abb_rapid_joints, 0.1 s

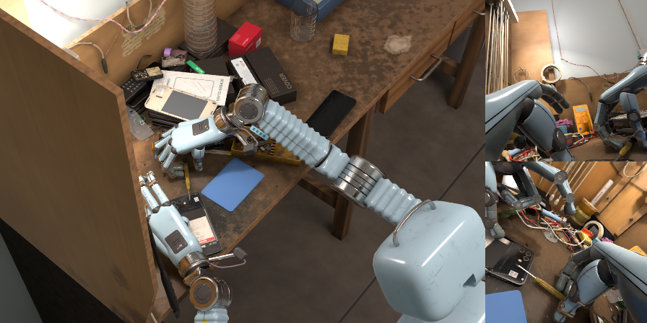R joints 103 30 -12 48 57 -78 -26, 844 -31 777, -2 -1 -100, 69 73 -2, 26, tips 11 55 130, 25 97 128, 7 97 128, -12 130 122, -27 133 106. L joints 63 50 -22 109 0 -35 80, 790 80 822, 59 -55 -60, -73 -5 -68, 108, tips 15 -31 126, 25 -155 128, 6 -155 127, -9 -63 72, -21 -61 62. Torso joints 70. Camera 79 683 2145, 39 -47 -79, -77 -64 0
T_ROB_R: MoveAbsJ [103.2,30.1,-11.9,47.8,57.1,-77.9,-25.7], vmax, fine, tool0;
T_ROB_R: g_MoveTo 25.6;
T_ROB_R: Set_thumb [10.9,55.1,130.0];
T_ROB_R: Set_index [25.0,97.2,127.6];
T_ROB_R: Set_middle [6.9,97.2,127.6];
T_ROB_R: Set_ring [-11.5,130.0,122.4];
T_ROB_R: Set_little [-27.5,132.6,106.1];
T_ROB_L: MoveAbsJ [62.8,50.3,-22.0,109.2,0.1,-34.9,80.2], vmax, fine, tool0;
T_ROB_L: g_MoveTo 108.0;
T_ROB_L: Set_thumb [14.8,-30.5,126.4];
T_ROB_L: Set_index [24.5,-155.2,127.8];
T_ROB_L: Set_middle [6.2,-155.2,127.0];
T_ROB_L: Set_ring [-9.3,-62.8,71.7];
T_ROB_L: Set_little [-20.6,-61.0,62.4];
Set_torso [70.3];

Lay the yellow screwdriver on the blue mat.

T_ROB_R: MoveAbsJ [103.1,30.2,-11.8,47.7,57.2,-77.9,-25.9], vmax, fine, tool0;
T_ROB_R: g_MoveTo 27.8;
T_ROB_R: Set_thumb [9.9,54.1,130.0];
T_ROB_R: Set_index [25.0,97.1,127.7];
T_ROB_R: Set_middle [6.9,97.1,127.6];
T_ROB_R: Set_ring [-11.5,130.2,122.3];
T_ROB_R: Set_little [-27.3,132.6,106.2];
T_ROB_L: MoveAbsJ [62.5,49.7,-21.9,108.8,-0.6,-34.6,80.2], vmax, fine, tool0;
T_ROB_L: Set_thumb [14.1,-28.6,126.0];
T_ROB_L: Set_ring [-9.6,-63.0,71.2];
T_ROB_L: Set_little [-19.9,-61.1,62.3];
